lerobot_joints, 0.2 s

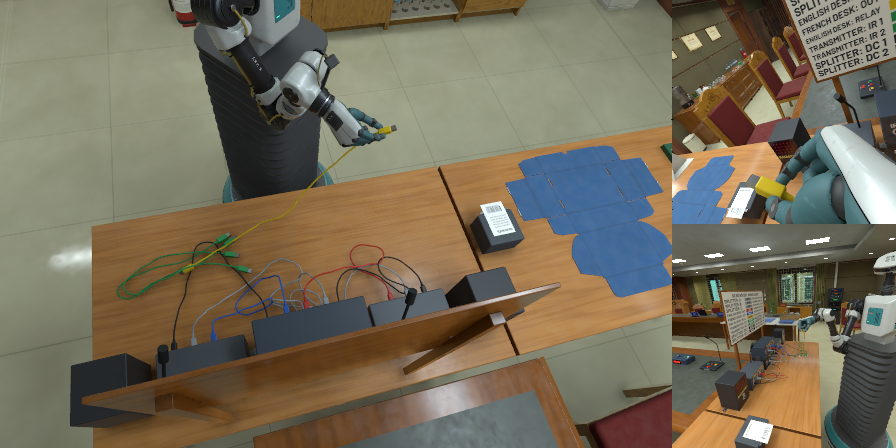R joints 22 -7 137 4 -92 64, 499 -159 421, 57 68 -45, 76 -64 0, 3, tips 16 35 124, 15 60 125, 7 45 62, -11 44 56, -23 42 51. Torso joints 433. Base. Camera 762 -794 1231, -21 40 -89, 80 60 8
{"j1.pos": 22.3, "j2.pos": -7.1, "j3.pos": 137.4, "j4.pos": 4.1, "j5.pos": -91.7, "j6.pos": 64.4, "grip.pos": 3, "thumb_x.pos": 16.5, "thumb_y.pos": 34.6, "thumb_z.pos": 124.1, "index_x.pos": 15.5, "index_y.pos": 60.4, "index_z.pos": 125.3, "middle_x.pos": 6.6, "middle_y.pos": 44.8, "middle_z.pos": 62.1, "ring_x.pos": -10.7, "ring_y.pos": 43.6, "ring_z.pos": 55.6, "little_x.pos": -22.6, "little_y.pos": 41.6, "little_z.pos": 51.0, "t1.pos": 433.5, "forward.pos": 0.0, "left.pos": 0.0, "turn_left.pos": 0.0}

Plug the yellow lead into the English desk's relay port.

{"j1.pos": 22.8, "j2.pos": -8.8, "j3.pos": 136.8, "j4.pos": 2.8, "j5.pos": -91.7, "j6.pos": 63.0, "grip.pos": 0, "thumb_x.pos": 17.8, "thumb_y.pos": 48.0, "thumb_z.pos": 119.9, "index_x.pos": 17.5, "index_y.pos": 46.9, "index_z.pos": 121.0, "middle_x.pos": 6.5, "middle_y.pos": 44.8, "middle_z.pos": 62.1, "ring_x.pos": -10.8, "ring_y.pos": 43.8, "ring_z.pos": 55.3, "little_x.pos": -22.1, "little_y.pos": 41.5, "little_z.pos": 51.2, "t1.pos": 433.5, "forward.pos": 13.3, "left.pos": 13.7, "turn_left.pos": 0.5}
